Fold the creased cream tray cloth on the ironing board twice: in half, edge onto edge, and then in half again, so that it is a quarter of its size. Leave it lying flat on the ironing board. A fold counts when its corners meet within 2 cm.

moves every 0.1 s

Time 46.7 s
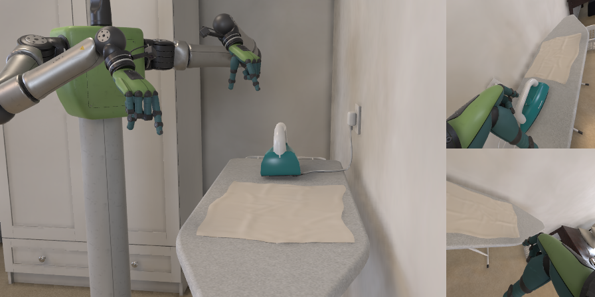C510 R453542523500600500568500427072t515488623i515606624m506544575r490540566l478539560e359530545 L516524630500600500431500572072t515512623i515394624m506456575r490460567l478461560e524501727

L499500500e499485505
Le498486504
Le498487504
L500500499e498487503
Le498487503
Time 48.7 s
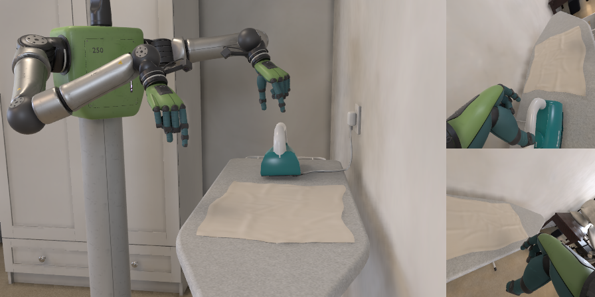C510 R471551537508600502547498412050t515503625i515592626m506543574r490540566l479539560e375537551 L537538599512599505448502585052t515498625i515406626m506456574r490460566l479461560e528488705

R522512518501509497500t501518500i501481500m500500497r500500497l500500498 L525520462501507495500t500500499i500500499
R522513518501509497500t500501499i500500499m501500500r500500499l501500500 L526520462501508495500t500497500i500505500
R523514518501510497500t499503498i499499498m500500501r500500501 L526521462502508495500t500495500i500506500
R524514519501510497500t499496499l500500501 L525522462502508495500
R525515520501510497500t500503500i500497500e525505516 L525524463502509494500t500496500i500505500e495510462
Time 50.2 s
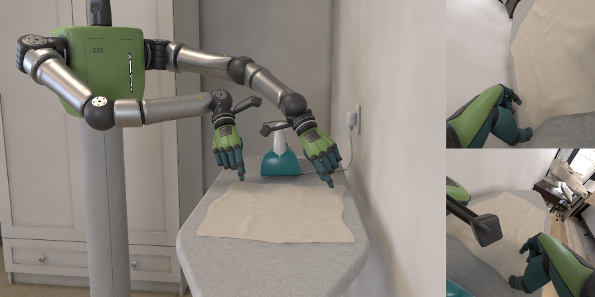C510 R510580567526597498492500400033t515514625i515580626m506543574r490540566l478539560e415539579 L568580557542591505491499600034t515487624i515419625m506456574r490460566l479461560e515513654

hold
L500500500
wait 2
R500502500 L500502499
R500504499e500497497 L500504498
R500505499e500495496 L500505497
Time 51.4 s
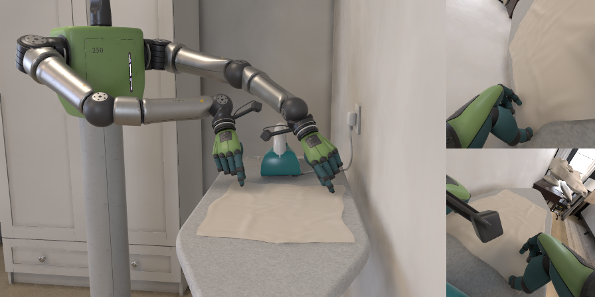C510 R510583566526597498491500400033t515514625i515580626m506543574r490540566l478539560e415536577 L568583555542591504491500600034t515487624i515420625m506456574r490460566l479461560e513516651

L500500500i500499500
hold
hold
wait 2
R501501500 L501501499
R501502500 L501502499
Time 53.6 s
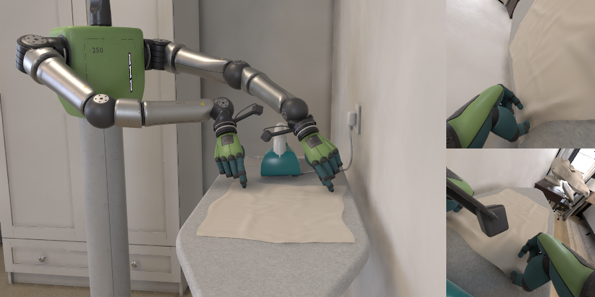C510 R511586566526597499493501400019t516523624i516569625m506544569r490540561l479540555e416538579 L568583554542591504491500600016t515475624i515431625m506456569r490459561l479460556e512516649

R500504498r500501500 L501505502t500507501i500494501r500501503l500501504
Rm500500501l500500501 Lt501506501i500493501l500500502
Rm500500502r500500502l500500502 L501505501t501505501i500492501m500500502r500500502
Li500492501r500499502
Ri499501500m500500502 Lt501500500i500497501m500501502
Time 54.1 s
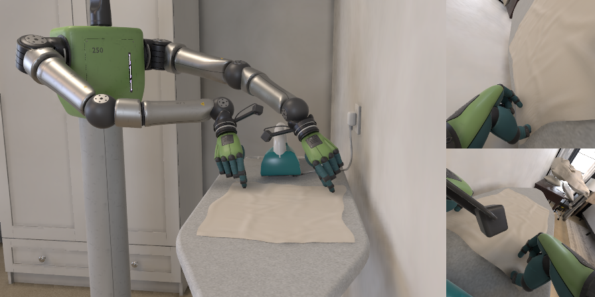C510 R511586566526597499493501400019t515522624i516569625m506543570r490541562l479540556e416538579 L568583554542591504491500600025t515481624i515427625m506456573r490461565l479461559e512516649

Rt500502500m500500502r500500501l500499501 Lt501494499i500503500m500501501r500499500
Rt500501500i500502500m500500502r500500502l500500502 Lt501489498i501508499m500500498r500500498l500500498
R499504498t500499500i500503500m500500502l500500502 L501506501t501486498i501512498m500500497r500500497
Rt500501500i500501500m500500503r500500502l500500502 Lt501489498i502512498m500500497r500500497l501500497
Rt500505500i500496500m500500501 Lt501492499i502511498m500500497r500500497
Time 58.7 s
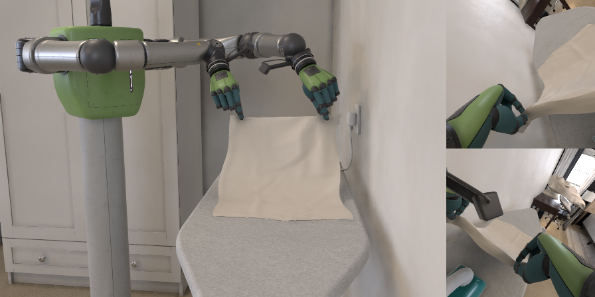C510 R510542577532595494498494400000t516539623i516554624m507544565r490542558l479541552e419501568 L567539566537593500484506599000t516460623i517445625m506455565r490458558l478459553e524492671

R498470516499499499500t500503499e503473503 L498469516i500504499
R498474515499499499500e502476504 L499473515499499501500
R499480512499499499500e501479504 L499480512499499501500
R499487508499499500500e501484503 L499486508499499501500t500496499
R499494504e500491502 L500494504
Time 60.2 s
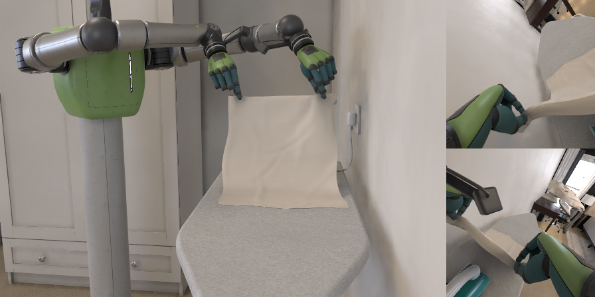C510 R509529584534594492500492400000t516540623i516554624m507544565r490542558l479541552e420487570 L566526574535594498482509598000t516460624i516445625m506455565r490458558l478459553e526486680

R497495501 L497494501
R494489502 L494489502
R493487503e496490498 L493488503
R494490503e496488499 L494490503
R497494501e498492499
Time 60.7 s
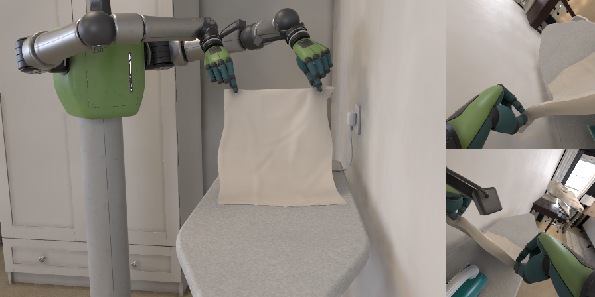C510 R506524586534594492500492400000t516540623i516554624m507544565r490542558l479541552e418484569 L563521575535594498482509598000t516460624i516445625m506455565r490458558l478459553e526484682

R499498501e499497500 L499498501
L500500500
hold
hold
hold
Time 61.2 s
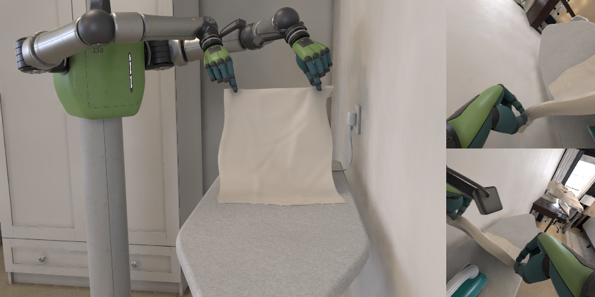C510 R506523586534594492500492400000t516540623i516554624m507544565r490542558l479541552e418483569 L563521575535594498482509598000t516460624i516445625m506455565r490458558l478459553e526484682

hold
hold
hold
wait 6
R500501500 L500501501
R500505500 L501506502
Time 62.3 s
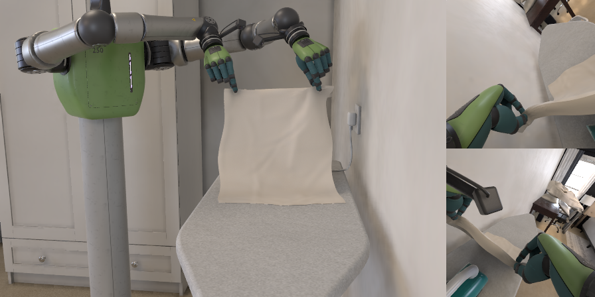C510 R506524586534594492500492400000t516540623i516554624m507544565r490542558l479541552e418483569 L563521575535594498482509598000t516460624i516445625m506455565r490458558l478459553e526484682

R500511500 L501513503
R500519499 L502521505
R500525498 L502527506
R501529497499499499500 L501531506499500499500
R500530497e500514498 L501533504499499499500e502510506
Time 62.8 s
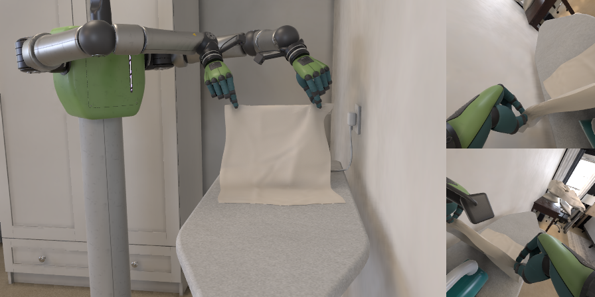C510 R506536585534594492501491400000t516540623i516554624m507544565r490542558l479541552e418489568 L564535578536593498481509598000t516460624i516445625m506455565r490458558l478459553e527490685

R500532496499499500500e500518497 L500534503499499499500
R500532494499499500500e499527497 L500533501499499498500
R500531490498499500500e496531495 L499532497499499497500
R499529486498499500500e494532494 L498529492498498497500
R499526480497498499500e491524492 L498525484497497497500
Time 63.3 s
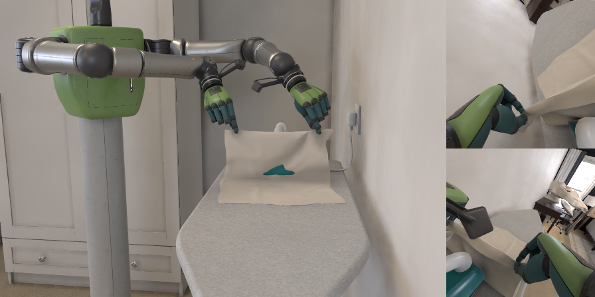C510 R506552580534593490502488401000t516540623i516554624m507544565r490542558l479541552e417503566 L564550576540592497479512597000t516460624i516445625m506455565r490458558l478459553e528496684

R499523475496497499500 L498522477497497496500
R498522471496498499500 L497522472498497495500
R498522471496498500500 L497521470497497495500
R498524472496498500500 L497522472497497495500t500495498i501505498
R498525473497498499500 L497524474498497495500
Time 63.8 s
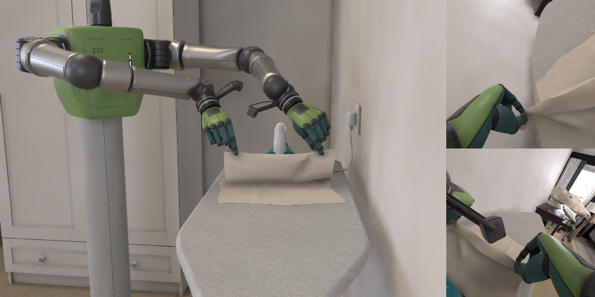C510 R505566564536592484507480402000t516540623i516554624m507544565r490542558l479541552e411510561 L563564561548588495475519595000t516460623i516445625m506455565r490458558l478459553e524504670

R498524475498498499500e491509494 L498524477498498496500t500494498i501506498r500499499l500500499
R499522478498498500500e494506496 L498522480498498497500t500492498i501508498m500500499
R499521481497498500500 L498520482498498497500t500496499i501504499
R499519483 L498518483498499497500
R499515486499499500500 L499514487499499498500t500495498i501505498m500500501
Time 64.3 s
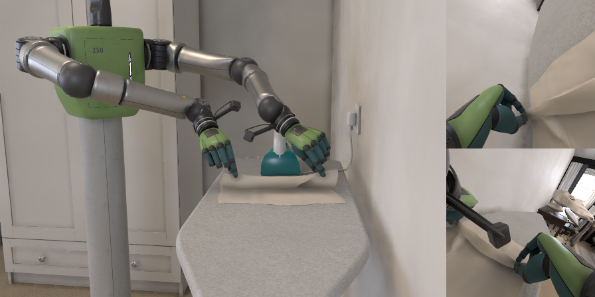C510 R504577553536591482510477403000t516540623i516554624m507544565r490542558l479541552e407515559 L562574551553585494474523594000t516460624i517445625m507455564r490457557l478459552e517514657

R499510490 L499510492499499499500r500500501l501500501
R499505495499500500500 L500505496
L500502499t500495499
hold
hold
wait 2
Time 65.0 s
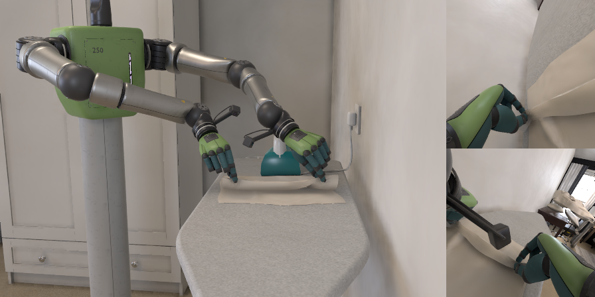C510 R504579551536591481511476404000t516540623i516554624m507544565r490542558l479541552e406517559 L562576548554584493473524593000t516460624i517445625m507455565r490457558l479459553e515516654

R500503494 L500503496
R500505488 L500505492
R499507485 L500507489
R500506485 L500507489
R500506486 L500507491
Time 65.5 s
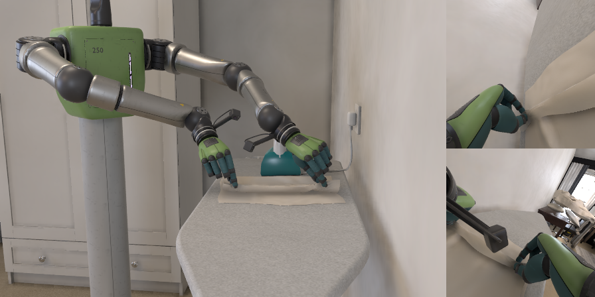C510 R504582545536591481511476404000t516540623i516554624m507544565r490542558l479541552e405518559 L562579544554584494473524593000t516460624i517444625m507455565r490457558l479459553e511518649

R499506488l500500501 L500505492r500501500
R499504493t500501500i500499500m500500502r500499502e499499499 L500503495t500498499i500503499m500500502r500501501l500501501
R500501496t500496501i500503501m500498504r500500503l500500503e500497499 L500501497t499502500i499499500m500503505r500502504l500500503
Rt500490501i499510501m500497506r500499504l500499503 L500500498t499511500i499491500m500501504l501502505
R500498498t499495501i499505501r500500504l501498505 L500499498t499506501i499496501m500500507l500501503
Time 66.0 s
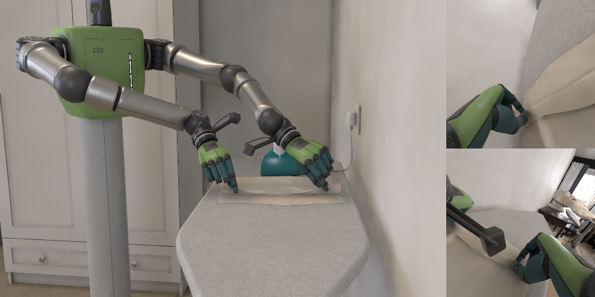C510 R504583541536591481511476404000t516536624i516558625m507542570r490542561l478541555e405518558 L562580542554584493473524593000t515463624i516442625m507457569r490459561l479460556e508520645

R500497498t500492500i499508500m500500502r500500502 L500498499t500509500i499493500r500500502
R500495499t500495500m500501502r500500502 L500496499i499495500m500500503r500500502l500500502
R500492502l500500502 L500492501m500500501
R500490504t500501500i500499500r500499501 L500489504t500500501i500500501r500500502
R500488508m499501501r500499501 L501487509t500499500i500501500r500500502e511488511
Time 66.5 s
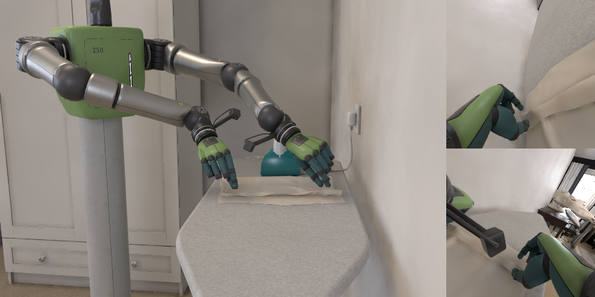C510 R504580542536591481511476404011t515528624i515565625m507542573r490541564l479539560e404516557 L562577542554584493473524593011t515471624i515435626m507456574r490460564l479460559e510518647

R500487512t500503500r500499502 L501486511t500497500i500503500
R501490512r500499501 L501489512t500497499i500504499
R501494511t500506499i500494499m500500499r500500499l500500499 L501493511t500493498i501508498m500500499r500500499
R501497507t500501500i500499500m500500501r500500501 L501497507t500501500i500501500m499500500r500500501
Rt500505499i500495499m500501500r500500499 Lt500497499i500504499m500500499r500500499
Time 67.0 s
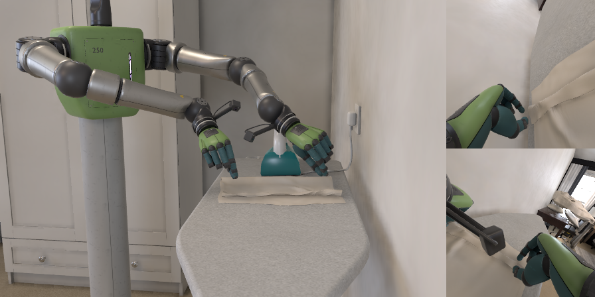C510 R504575547536591481511476404003t515534624i516561625m506543573r490540565l478539559e405515558 L563572548554584493473525593002t515466623i516441624m506456574r490460565l479460559e515514654

R500500500t500499500i500500501m500500501r500500501l501500500 L500500500t501493498i501507497m500500497r500500497l500500498
Rt500503499i500496499m500500499r500500499 Lt500502501i500499501m500500501r500500501l500501501
R500500500501500499500t500498500i500501500m500500501r500500501 L500500500501500499500t500499500i500501500m500500501r500500501l500501500
R500501500502500499500t500498501 L499501500503501499500t500495499i501505499m500500498r500499498l500500498
R500502501504500499500t500498501 L498502501505502499500t500501500i500499500m500500501r500500501l501500500
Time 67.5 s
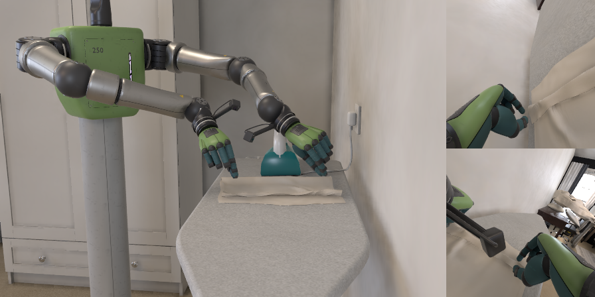C510 R504575547537591482510477403003t515534624i516560625m506544574r490540566l479539559e405515557 L562573548554584495474523594000t515463623i517446624m506456573r490459565l478461558e515513653

R501502502507500498500t500502500i500497500m500500499r500500499e497499498 L496503501507502499500t500499500i500501500m499500500r499500500l501500500
R502503503509500497500t500501500i500500501m500500499r499500500 L495503501509503499500t500505502i499494502m500500502r500500502l500500502
R502504502509499497500t500504499i500498499r500500499 L494504501509503499500t500499500i499500500l500500501
R502506503509499498500t500499500i500501500r500500501 L495506503509503499500t500502501i499496501r500500501
R502508502508500498500 L496509502508503499500
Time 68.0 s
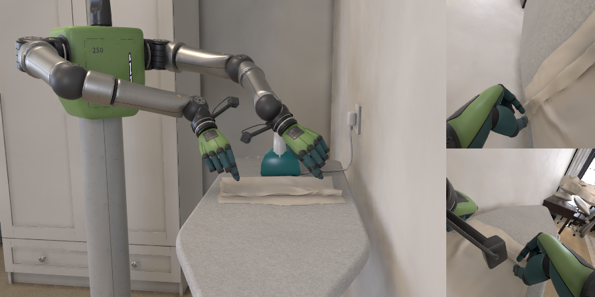C510 R505578549541591496510491401000t515536624i516558625m506544574r490540566l479539559e402516556 L560575549556583505479508597000t515464624i516443625m506456574r490459566l479461559e513511650

R501510501506500498500 L497510501506502499500
R500512500 L498512500
R500513500 L500513501
R501512501 L500512501
R500509500 L500509500
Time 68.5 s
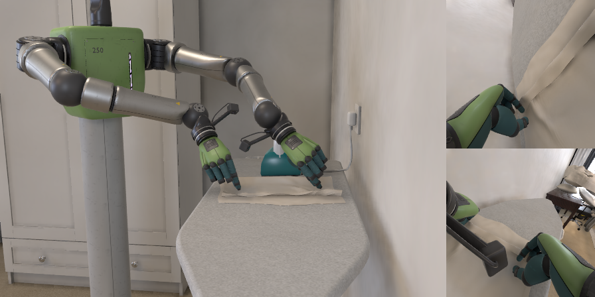C510 R506584550543590501510497401003t515534624i516559625m506544574r490540567l479539559e402520557 L560581550557582508481503598002t515466624i516441625m506456574r490460566l479461559e511514648

R500505500
L499502500
L500500500
hold
hold
R500500500 L501501500
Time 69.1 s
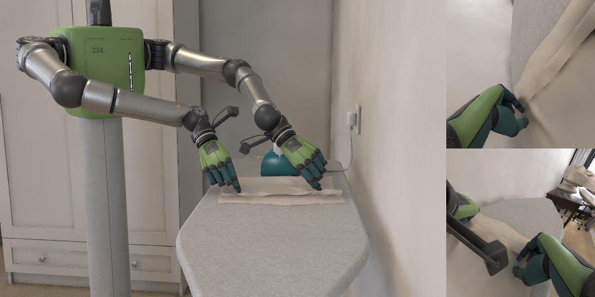C510 R506585550543590501510496401003t515534624i516559625m506544574r490540567l479539559e402521557 L559582549557582508481503598002t515466624i516441625m506456574r490460566l479461559e511515648

R501501500500499501500 L501502500
R501502500 L501503500
R501502500t500498500i500503500 L502502500t500503500i500497500
Rt500497500 L502502500
Ri499503500 L502502500
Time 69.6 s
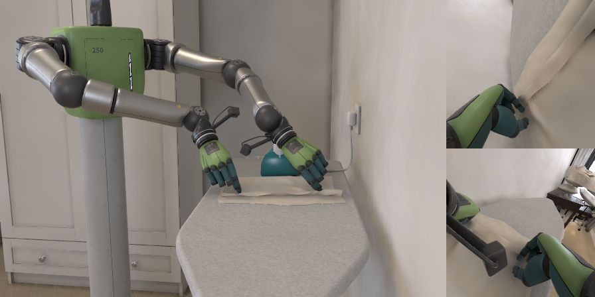C510 R506585550542591502511497401004t515533624i516561625m506544574r490540567l479539559e402521557 L560583549557582508481504598005t515467624i516439625m506456574r490460566l479461559e510516647

Rt499497501 L502503501i499497500
R501502501t499494501i499503500 Lt500504500i499494500
R501503499t499493501 L502503500t500505501i499494501
R501503498t500491501i500503500 L502503498t500507501i499494501
R500502498t500489501i500504500 L502503497t501508501i499493501
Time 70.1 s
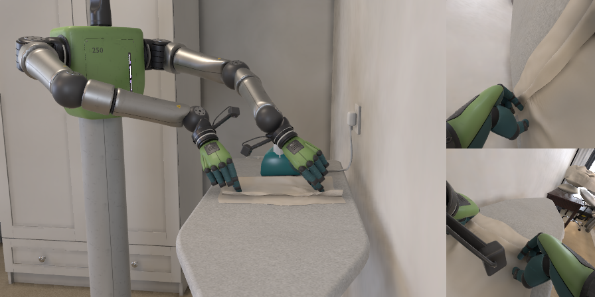C510 R506585549542591502511497401010t515530624i515564625m506544574r490540567l479539559e402521557 L561583549557582508481504598011t514471624i515433626m507456574r490460566l479461559e509516646

R501503498 L502503498t501508500
R501503497t499488501i500505500 L501504498t502509500i500493500
R501503498t499490501 L502504498
R501502497t499487500i500506500 L501503498t503510500i501492499
R501503498i499504500 L501504498t503510501
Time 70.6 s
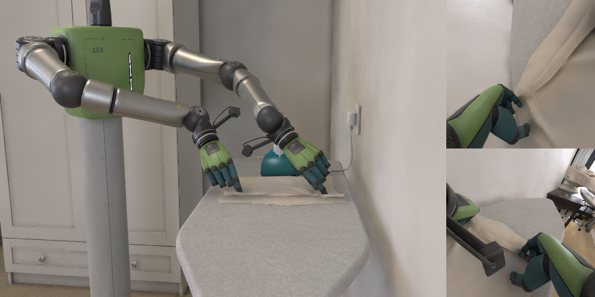C510 R507585547542591502511497401024t516519624i515572625m506544574r490540567l479539559e402521557 L561583547557582508481504598024t514480623i515425625m507456574r490460566l479461559e508517644

R500503498t498487500i499505500 L501504498t503511501i500492500
R500502498t498489500i500504500 L501504498t503512501i500492500
R501502498t497488500i500505500 L502504498t504511500
R501503498i500504500 L502505498t504512500i500494500
R501503498t497491499i500505500 L501505499t505510500i500499500
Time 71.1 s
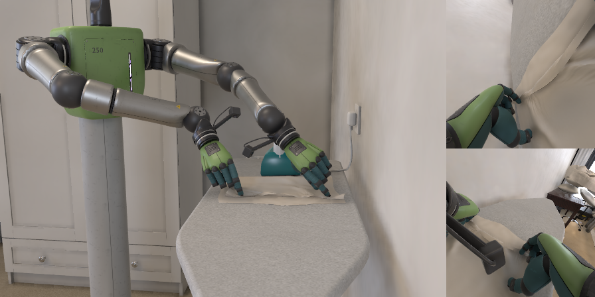C510 R507585546542591502511497401036t516510624i515578625m506544574r490540567l479539559e402521557 L561583545557582508481504598038t513489624i515415625m506456574r490460566l479461559e505518642

R500503498t497492499i500504500 L501505499t505511500i500498500
R500503498t497492499i500505500 L501504498i500499500
R500503497t497491500i500505500 L501505498t506510499i500496500
R501503497i500505500 L501505498t507507499
R501503497t497492500i500505500 L501505498t507508499i500494500
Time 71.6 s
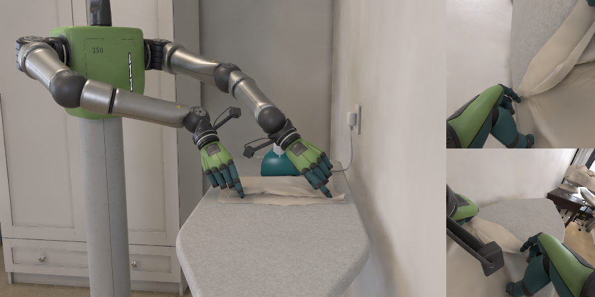C510 R507585544542591502511497401048t515502624i515586625m506544574r490540567l479539559e402521557 L562583544557581509481503598049t514499623i515412625m506456574r490460566l479461559e503519639

R501503498i500504500 L501505498t508507500
R500503498t497493499i500504500 L500505498500500501500t509507500i500494500
R500503498t496494499i500504500 L500505498t510506500i501494500
R500503497t496494499i500504500 L500505497t508506500i500493500
R501503497t496494499i500504500 L501505497t508506500i501493500
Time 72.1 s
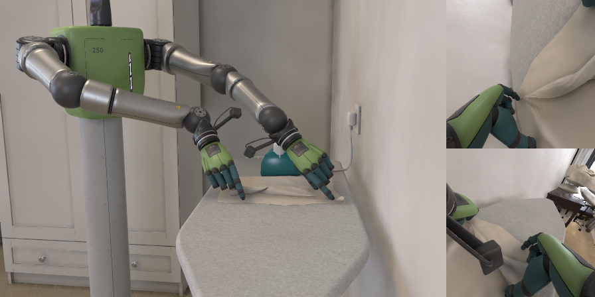C510 R507585542542591502511497401058t515496624i515593625m506544574r490540567l479539559e402521557 L562583542557582509481503598060t515504624i515404625m506456574r490460566l479461559e500519637

R500503497 L500505497t508504500
R500503498 L500506498t504499501i500499500
R500502498t496499500 L501505498t501490501i500509501m500500499r500500499l500500499
R500502498t496501500 Lt501483502i500515502m500500497r500500497l500500498
Rt496502500 L500505499t501479502i501516502l501500497
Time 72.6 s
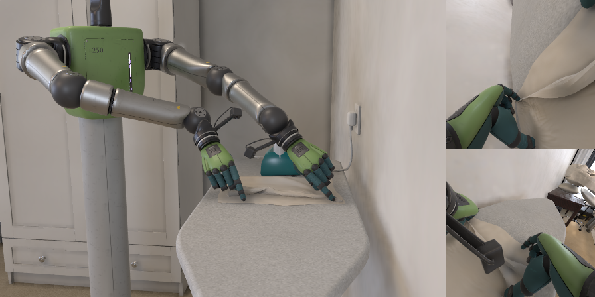C510 R507585541542591502511497401061t515493624i515595625m506544574r490540567l479539559e402521557 L562583541557582509481503598052t513500625i514409626m506456572r490460564l479461558e497520634

Rt497504500 Li501513501m500500497r500500497l501499497
Rt497505500 Lt503490500i501508500m500500497r500500497
Rt497506501 Lt503496500i501503500m500500497r500500497l501499498
Rt497506501 Lt503498500i501500500m500500497r500500497l500500498
Rt497506501 L500501500t503499500i501499499m500500497l500500498
Rt497507501 Lr500499498l500499498
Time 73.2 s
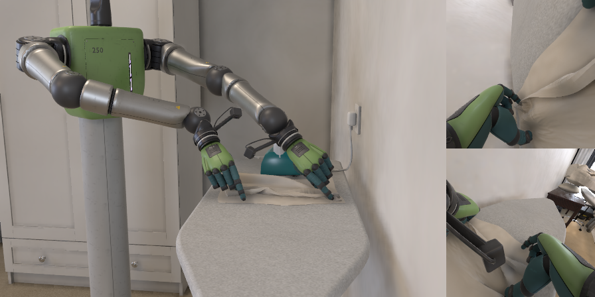C510 R507585542542591502511497401060t515495624i515595625m506544574r490540567l479539559e402521557 L562583541557582508481503598041t513491625i515415626m507456567r490460559l479460554e497520634

Rt497508501 Lt503499500i501501500l500499499
Rt497509501 Lt502496500i500503500
R500503498 L500500500i500504500
Rt498509501 Ll500500501
Lt502495499i500504499
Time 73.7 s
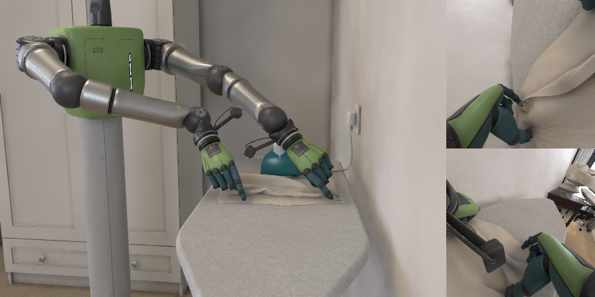C510 R508585542542591503511498401058t514496624i515595625m506544574r490540567l479539559e402521557 L562582541557582509481503598037t514489625i515418626m507456566r490459558l479459553e497520634

Rt498509501 Lt501495499i500504499
Rt498509501 Lt501494499i500504499
L501502500t501499500i500500501m500500501r500500501
Rt498509501 L501505501498500499500t501505501i500496501m500500504r500500503l500500502
L501505500t501507500i500494500m500500506r500501503l501503503
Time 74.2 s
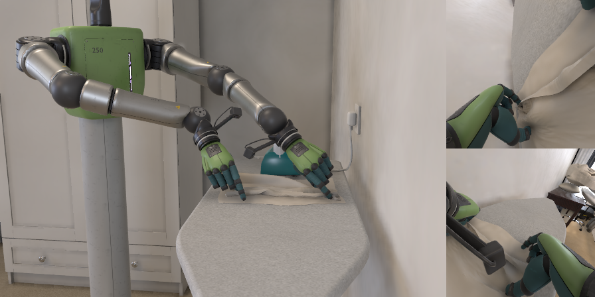C510 R507585542542591503511498401055t515499625i515595625m506544574r490540567l479539559e402521557 L562583540558581507481505598032t513484624i515419626m507456568r490459560l478460555e498520635

Rt498508500 L502505500498500500500t502508501m500500506l501502504
L502504499497500500500i500497499m500500505r500500502
L502503499t504508500i500499500r500500502
L502503499498500500500t505510500i500496500r500500502l500500502
Rt498505501 L502503498497500500500t505516499i500491500r500500502
